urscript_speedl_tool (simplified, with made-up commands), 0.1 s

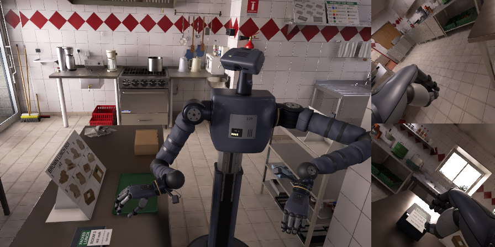R -202 680 766, -54 82 -18, -77 -57 -27, 31, tips 15 24 124, 21 70 126, 4 70 125, -12 71 122, -28 73 109. L 387 697 727, -9 98 -15, 53 17 83, 0, tips 15 -43 123, 22 -52 126, 4 -51 125, -13 -51 122, -28 -53 110. Base. Camera 1740, 1 38 93, 100 -3 0

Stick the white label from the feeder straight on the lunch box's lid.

right: speedl(in_tool([0.000, 0.000, 0.000, 0.00, 0.00, 0.00]), a=5)
right: rq_move(173)
right: set_thumb([0.000, 0.000, 0.000])
right: set_index([0.000, 0.000, 0.000])
right: set_middle([0.000, 0.000, 0.000])
right: set_ring([0.000, 0.000, 0.000])
right: set_little([0.000, 0.000, 0.000])
left: speedl(in_tool([0.000, 0.000, 0.000, 0.00, 0.00, 0.00]), a=5)
left: rq_move(255)
left: set_thumb([0.000, 0.000, 0.000])
left: set_index([0.000, 0.000, 0.000])
left: set_middle([0.000, 0.000, 0.000])
left: set_ring([0.000, 0.000, 0.000])
left: set_little([0.000, 0.000, 0.000])
set_base([0.068, 0.000, -0.05])
